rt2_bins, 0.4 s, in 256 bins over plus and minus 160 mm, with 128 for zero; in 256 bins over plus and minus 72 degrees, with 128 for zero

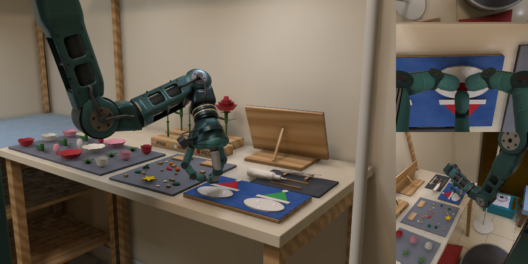R 396 -110 47, 0 0 -100, 29 96 0, 11, tips 0 -13 136, 12 7 136, -13 7 136. Base. Camera -219 -875 387, 59 78 -21, 79 -61 -2

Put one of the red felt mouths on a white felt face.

0 128 127 107 127 128 131 255 128 130 127 126 127 126 130 127 126 128 128 128
